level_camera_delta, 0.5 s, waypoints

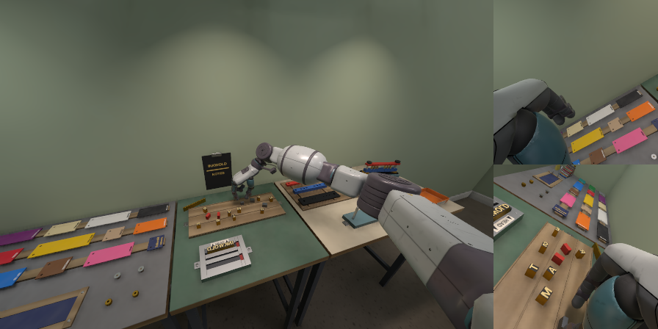R -24 536 642, -4 100 -2, -98 -5 -20, 12, tips 21 35 154, 23 81 155, 9 54 93. L -508 120 182, 0 100 0, 35 0 -94, 119, tips 22 14 152, 30 -130 154, 6 -130 154. Camera 597, 0 48 88, 100 0 0

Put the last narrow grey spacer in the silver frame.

R500528499500501500501t500500500i500500500m500501500 L500500500
